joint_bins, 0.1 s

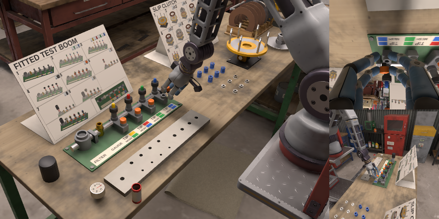R joints 10 43 125 -1 -16 -98, 770 -93 882, 46 -7 -89, 3 100 -7, 15, tips 18 -16 147, 18 16 146, -18 17 147, -18 -17 147. Torso joints 504. Base. Camera 162 734 1576, 48 -63 -61, -78 -63 3

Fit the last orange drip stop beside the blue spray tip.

130 131 132 117 110 136 31 128 128 128 128 128 128 128 128 128 128 128 128 128 128 128 128
